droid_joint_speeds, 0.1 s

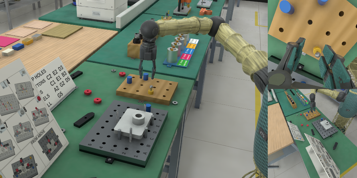R joints 149 81 43 116 -78 -96 -45, 569 -503 128, 0 0 -100, -98 21 0, 45. Torso joints 583. Base. Camera 842 889 815, -13 -87 -48, -99 13 3

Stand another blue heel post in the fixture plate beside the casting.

[0.14, 0.30, -0.01, -0.21, -0.21, -0.27, -0.39, 0.60, 0.000, 0.000, 0.000, 0.00]
